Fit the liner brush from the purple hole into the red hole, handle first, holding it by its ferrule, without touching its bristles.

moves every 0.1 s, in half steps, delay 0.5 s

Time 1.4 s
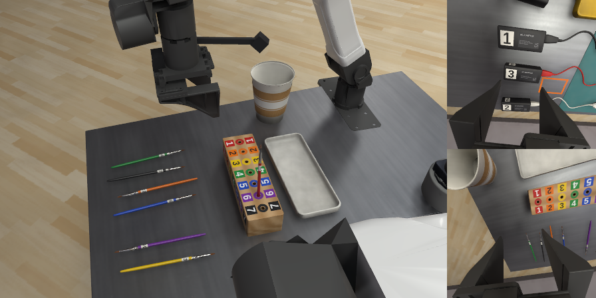C544 R492614397501600500520499402075 L516614270501600501520501402075

hold
R509496484496512500500
R520492461489530499500
R534484434484554496500
R546476413482572492500
R552468403479584488500
R551464400477590483500
R549462404479592477500
R547460407481592473500
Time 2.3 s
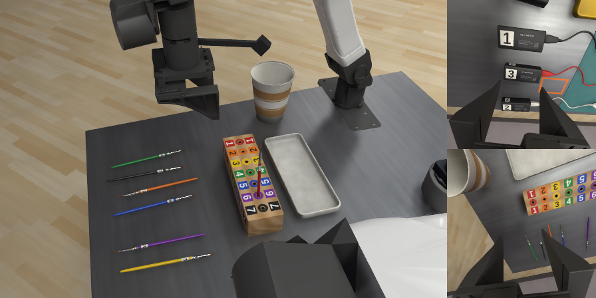C544 R494613392503600495505495400075 L516614270501600501520501402075

R545458415483590468500
R544458421485588464500
R537460434487578465500
R530468450490560472500
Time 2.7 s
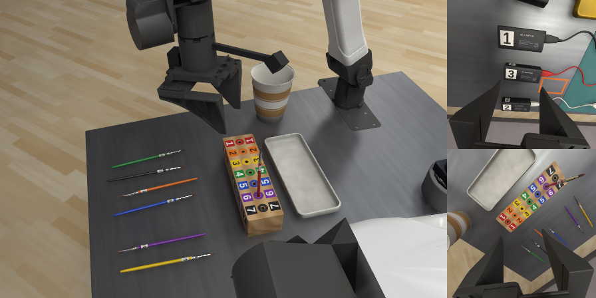C544 R502608376506598482455486412075 L516614270501600501520501402075

R520476468492538482500
R514486483496520491500
hold
hold
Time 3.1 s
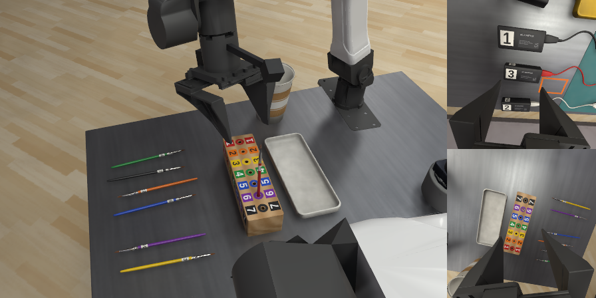C544 R508602363512594469415494447075 L516614270501600501520501402075

R505498496498500499481
R505512491
R506530485499498497464
R507544479
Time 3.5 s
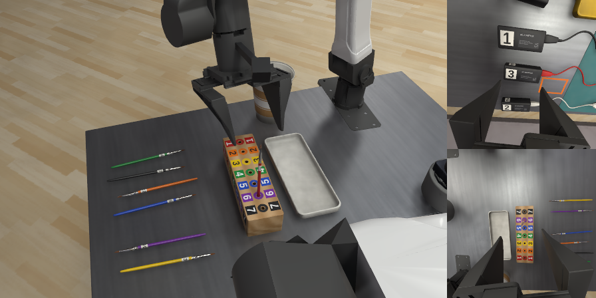C544 R510600359514593465407500463075 L516614270501600501520501402075

R507548474497498496488
R506544476
R506536481
R507524488499500497500
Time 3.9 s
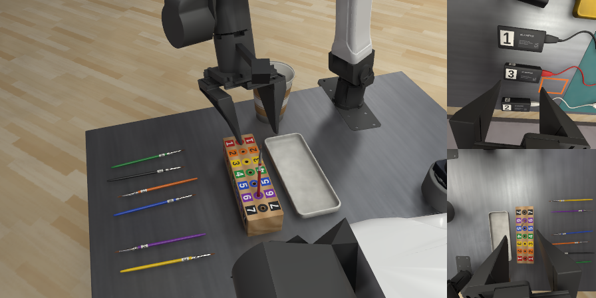C544 R511602358514593465407500462028 L516614270501600501520501402075

hold
hold
R505508496
R505506496499500497478
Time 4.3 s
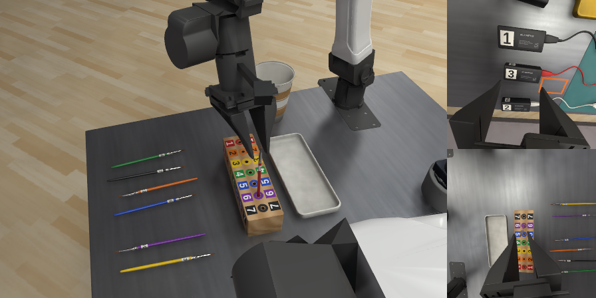C544 R511608355515592464408500462023 L516614270501600501520501402075

hold
hold
hold
R505504496
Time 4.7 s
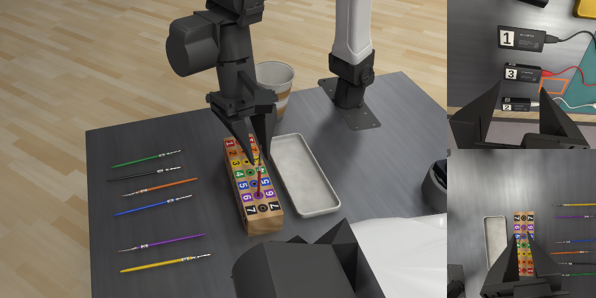C544 R511609355515592464408500462023 L516614270501600501520501402075

R506494497
R505480498
R505468498
R506460497
R506454497
R504452500
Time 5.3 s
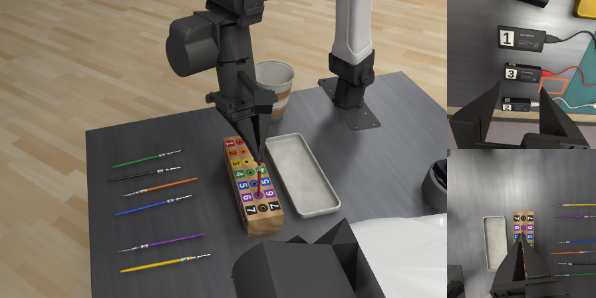C544 R511609355515592464408500462004 L516614270501600501520501402075

R501454519501506498500
R497462542503512499500
R492468569503520499500
R484470587501524503500
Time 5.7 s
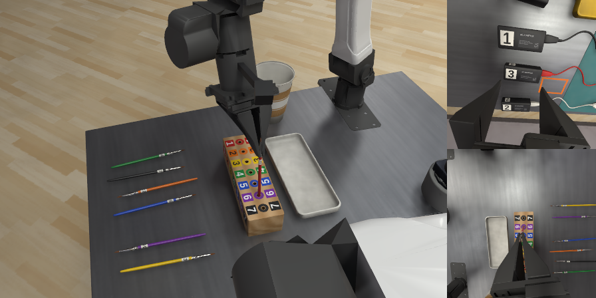C544 R511604355515592464408500462004 L516614270501600501520501402075

R485480601501528503500
R488490603502526501500
R488498603502526501500
R490502597500526500500
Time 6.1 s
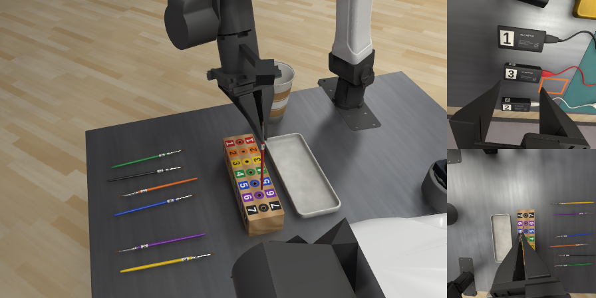C544 R510597362513592464405501468004 L516614270501600501520501402075

R490506579499522502500
R489508558498516503500
R491508532498510503500
R494508515
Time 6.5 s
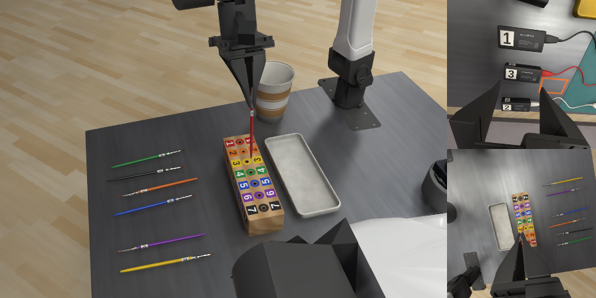C544 R507595376507593463402500482004 L516614270501600501520501402075

hold
hold
R501498503
hold
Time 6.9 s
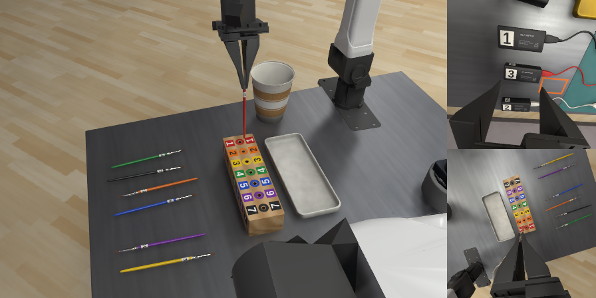C544 R505597387502593463400499493004 L516614270501600501520501402075

R499500502
R497506501498500499500
R495514502499502497500
R494516503
R492516502499502497500
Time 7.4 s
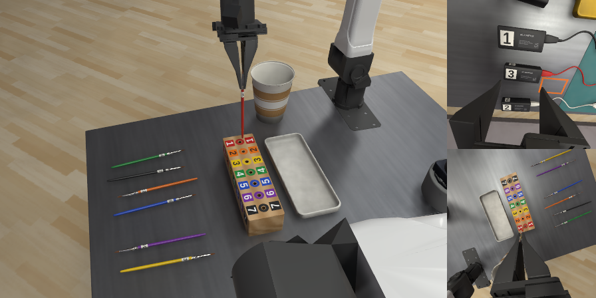C544 R505598388501593463400499494004 L516614270501600501520501402075

hold
hold
hold
R499510502
R499512502
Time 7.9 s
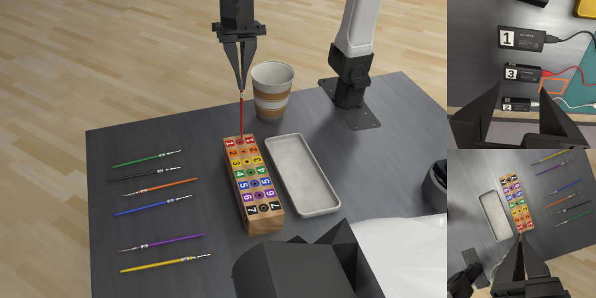C544 R504599388501593463400499494004 L516614270501600501520501402075

R500516500
R498518499
R498520499
R497518501
R499518502
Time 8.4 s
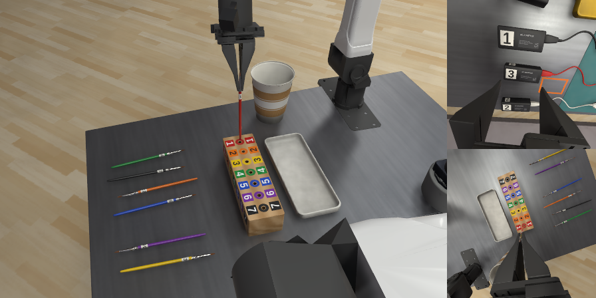C544 R504600389501593463400499495004 L516614270501600501520501402075

R500520500
R500520500
R500520500
R500518500
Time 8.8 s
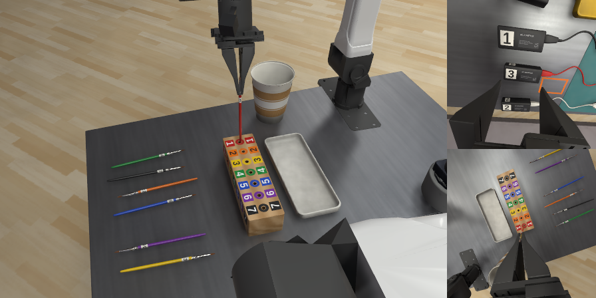C544 R504602388501593463400499495004 L516614270501600501520501402075

R500520500
R500518500
R500520500
R500518500
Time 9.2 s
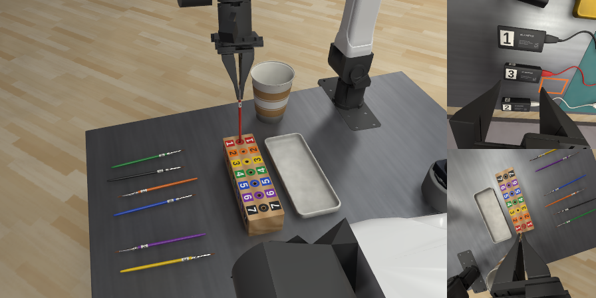C544 R504604388501593463400499495004 L516614270501600501520501402075

R500520500
R500520500
R500516500498500499500
hold
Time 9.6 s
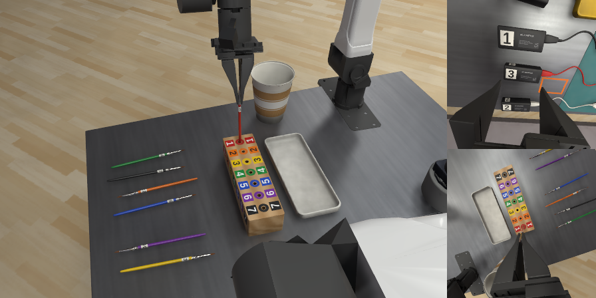C544 R504607388501593463400499495004 L516614270501600501520501402075

hold
R500508500498500499520
hold
hold
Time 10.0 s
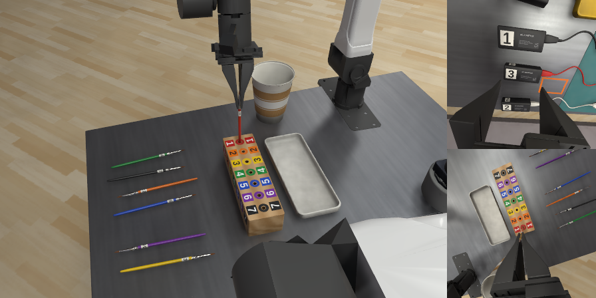C544 R504609388501593463400499495004 L516614270501600501520501402075

hold
R499504502498500499519
R498492512498504499500
R497476526498508499512
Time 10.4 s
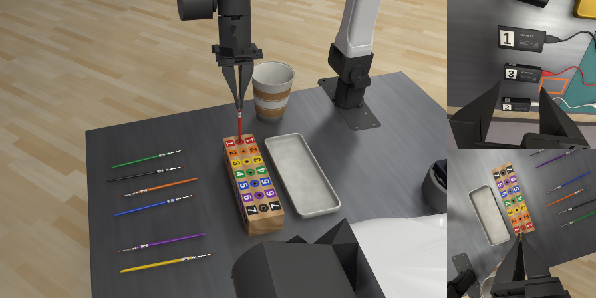C544 R504610389501593463400499495024 L516614270501600501520501402075

R496452544500512500500
R494428556498516503505
R492422555497516505500
R494434544497512505500
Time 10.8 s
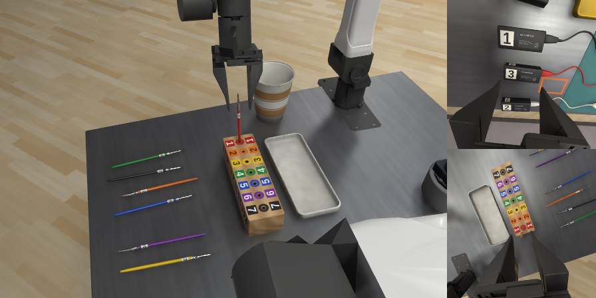C544 R504610389501593463400499495043 L516614270501600501520501402075

R496456528
hold
R500482504
hold
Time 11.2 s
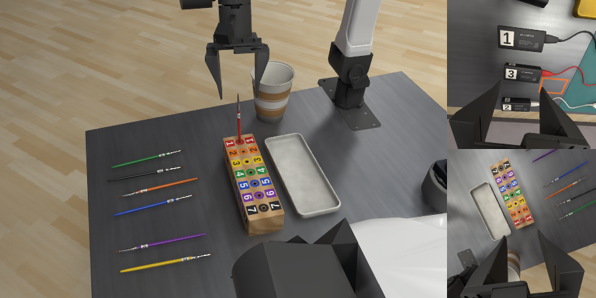C544 R503602397499593463400500504060 L516614270501600501520501402075

R500488500
hold
hold
hold
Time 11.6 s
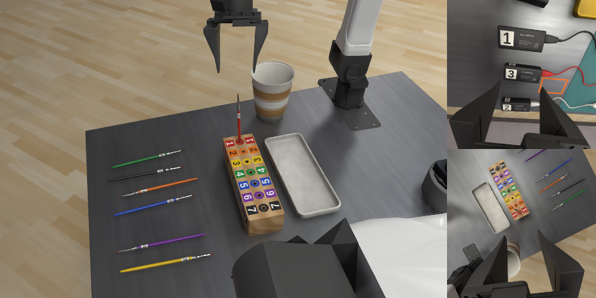C544 R502598401498593463400500506060 L516614270501600501520501402075

hold
hold
hold
hold
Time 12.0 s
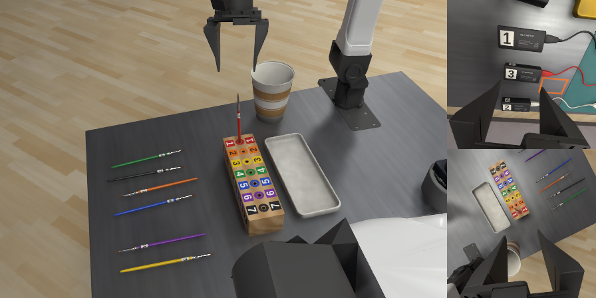C544 R502598401498593463400500506060 L516614270501600501520501402075

hold
hold
hold
hold
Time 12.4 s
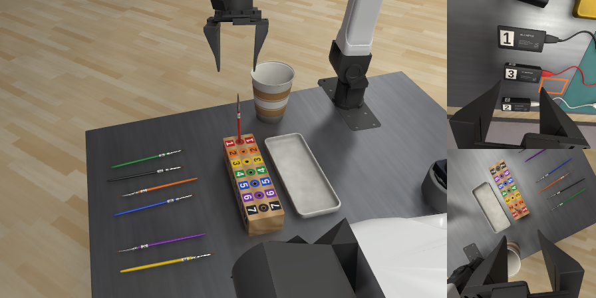C544 R502598401498593463400500506060 L516614270501600501520501402075

done
